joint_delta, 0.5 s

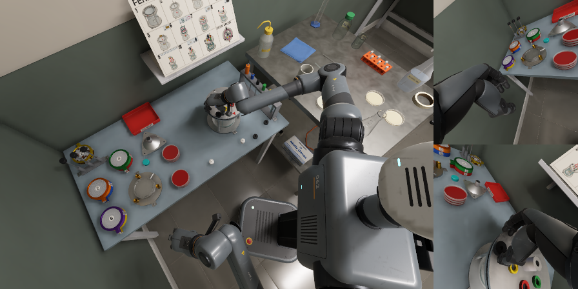R joints -20 76 -5 120 36 -50 54, 482 -447 184, 0 -1 -100, 97 -24 1, 52, tips 9 9 123, 26 77 125, 6 77 125, -13 40 66. L joints 9 28 -34 133 2 -97 46, 474 130 246, 1 2 -100, -100 -3 -1, 37, tips 17 -20 124, 26 -73 125, 6 -73 125, -13 -40 66. Torso joints 782. Base. Camera 355 92 1043, 9 -39 -92, -98 -18 -2

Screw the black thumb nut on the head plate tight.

R395586565514639647326475t509523498i499488498m500488497r500500498 L498501500502499500500501t500500500i500500500m500500500r500500500 B500500503
